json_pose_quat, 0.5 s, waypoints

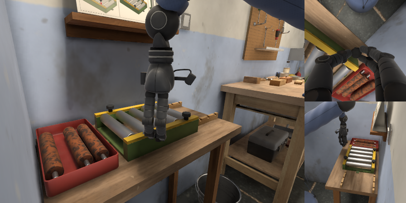R 584 131 106, 0 0 -100, -31 95 0, 19, tips 0 -21 175, 15 21 178, -15 20 177. Base. Camera 391 475 298, 51 -82 -27, -84 -53 2
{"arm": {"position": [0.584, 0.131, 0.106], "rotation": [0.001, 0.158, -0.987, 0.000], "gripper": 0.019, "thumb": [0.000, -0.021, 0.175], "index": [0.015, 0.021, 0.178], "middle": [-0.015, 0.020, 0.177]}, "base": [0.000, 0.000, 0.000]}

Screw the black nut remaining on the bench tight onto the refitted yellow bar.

{"arm": {"position": [0.595, 0.128, 0.131], "rotation": [0.001, 0.591, -0.806, -0.001], "gripper": 0.004, "thumb": [0.000, 0.004, 0.164], "index": [0.015, -0.001, 0.169], "middle": [-0.015, 0.000, 0.170]}}
